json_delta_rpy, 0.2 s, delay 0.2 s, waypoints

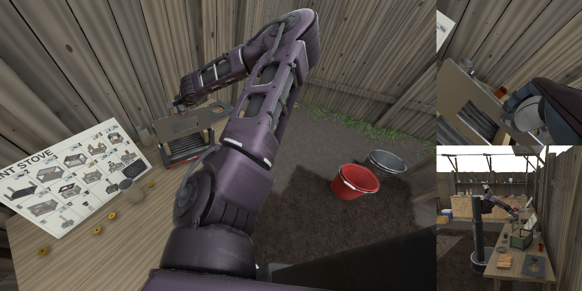R 252 -591 1023, 10 -13 -99, 58 -80 16, 0, tips 13 36 104, 19 45 105, 5 44 105, -9 36 47, -18 35 43. Base. Head -85 46. Camera 57 -86 1373, 6 -69 -72, -100 -9 0

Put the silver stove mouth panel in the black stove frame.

{"arm": {"position": {"x": 0.7, "y": 1.7, "z": -11.4}, "rotation": {"roll": -0.1, "pitch": -0.2, "yaw": -0.5}, "thumb": {"thumb_x": 4.4, "thumb_y": 37.0, "thumb_z": -25.0}, "index": {"index_x": -3.8, "index_y": -20.9, "index_z": -11.3}, "middle": {"middle_x": -2.3, "middle_y": -20.0, "middle_z": -13.8}, "ring": {"ring_x": -0.1, "ring_y": 0.3, "ring_z": -0.1}, "little": {"little_x": 0.3, "little_y": 0.0, "little_z": -0.1}}, "base": {"forward": 0.1, "left": -0.4, "turn_left": 0.0}, "head": {"pan": 0.6, "tilt": 0.0}}
